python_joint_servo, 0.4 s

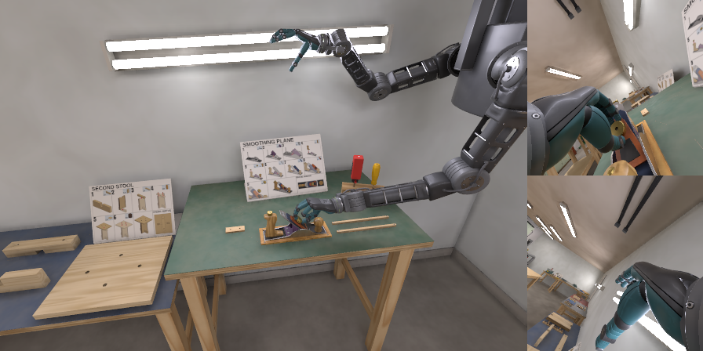R joints 67 -2 -43 78 1 -45 37, 720 127 651, 75 34 -57, 52 24 82, 96, tips 15 -12 123, 21 106 124, 4 106 125, -13 107 122. L joints 3 -5 8 71 -121 -20 120, 615 325 76, 65 28 -70, -64 -29 -71, 26, tips 15 -24 124, 24 -65 125, 7 -64 125, -10 -41 64. Torso joints 599. Base. Camera 500 1078 680, 28 -83 -47, -95 -29 -5
right.servo_j([1.167, -0.040, -0.753, 1.369, 0.020, -0.786, 0.652])
right.gripper.move(0.096)
right.move_thumb(0.015, -0.012, 0.123)
right.move_index(0.021, 0.106, 0.124)
right.move_middle(0.004, 0.106, 0.125)
right.move_ring(-0.013, 0.107, 0.122)
left.servo_j([0.058, -0.091, 0.139, 1.231, -2.117, -0.341, 2.086])
left.gripper.move(0.026)
left.move_thumb(0.015, -0.024, 0.124)
left.move_index(0.024, -0.065, 0.125)
left.move_middle(0.007, -0.064, 0.125)
left.move_ring(-0.010, -0.041, 0.064)
torso.move(0.599)
base.move(0.000, 0.000, 0.000)

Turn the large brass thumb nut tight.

right.servo_j([1.166, -0.040, -0.753, 1.368, 0.018, -0.784, 0.653])
left.servo_j([0.027, 0.050, 0.053, 1.284, -2.134, -0.160, 1.963])
left.gripper.move(0.011)
left.move_thumb(0.016, -0.032, 0.123)
left.move_index(0.023, -0.061, 0.124)
left.move_middle(0.006, -0.060, 0.124)
left.move_ring(-0.010, -0.040, 0.059)
